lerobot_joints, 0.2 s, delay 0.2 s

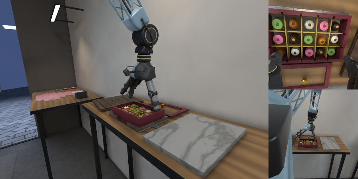R joints 50 43 29 104 -18 41 -97, 644 -273 70, 1 14 -99, 11 98 14, 152, tips 0 -93 176, 30 123 159, 0 91 178, -30 125 156. Torso joints 570. Camera 221 -690 232, 66 73 -18, 73 -68 -6
{"j1.pos": 49.6, "j2.pos": 43.1, "j3.pos": 28.8, "j4.pos": 104.1, "j5.pos": -18.2, "j6.pos": 41.3, "j7.pos": -96.7, "grip.pos": 100, "thumb_x.pos": 0.0, "thumb_y.pos": -92.9, "thumb_z.pos": 176.1, "index_x.pos": 30.3, "index_y.pos": 122.8, "index_z.pos": 158.8, "middle_x.pos": 0.0, "middle_y.pos": 90.7, "middle_z.pos": 178.2, "ring_x.pos": -30.3, "ring_y.pos": 125.2, "ring_z.pos": 156.3, "t1.pos": 570.1}

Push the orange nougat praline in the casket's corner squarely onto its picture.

{"j1.pos": 49.6, "j2.pos": 42.9, "j3.pos": 28.7, "j4.pos": 104.9, "j5.pos": -18.3, "j6.pos": 40.5, "j7.pos": -96.5, "grip.pos": 100, "thumb_x.pos": 0.0, "thumb_y.pos": -92.7, "thumb_z.pos": 176.2, "index_x.pos": 30.3, "index_y.pos": 125.1, "index_z.pos": 156.8, "middle_x.pos": 0.0, "middle_y.pos": 90.1, "middle_z.pos": 178.4, "ring_x.pos": -30.3, "ring_y.pos": 125.3, "ring_z.pos": 156.3, "t1.pos": 570.0}
